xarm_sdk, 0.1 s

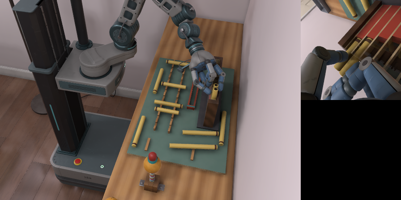R 613 -168 1025, 50 -75 -43, 83 56 0, 28, tips 0 -20 158, -23 0 94, 0 27 158, 17 0 122. Base. Camera 552 -1054 1877, -14 67 -73, 98 21 1
arm.set_servo_cartesian([612.8, -167.5, 1025.1, -180.0, 64.6, 123.8])
arm.set_gripper_position(148)
arm.move_thumb(0.0, -20.3, 157.5)
arm.move_index(-22.7, 0.0, 94.1)
arm.move_middle(0.0, 26.6, 157.8)
arm.move_ring(17.2, 0.0, 122.3)
base.move(0.0, 0.0, 0.0)

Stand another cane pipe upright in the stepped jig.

arm.set_servo_cartesian([612.9, -167.4, 1030.1, -180.0, 64.6, 123.8])
arm.move_thumb(0.0, -20.9, 157.2)
arm.move_index(-23.2, 0.0, 97.9)
arm.move_middle(0.0, 26.8, 157.4)
arm.move_ring(24.3, 0.0, 109.2)
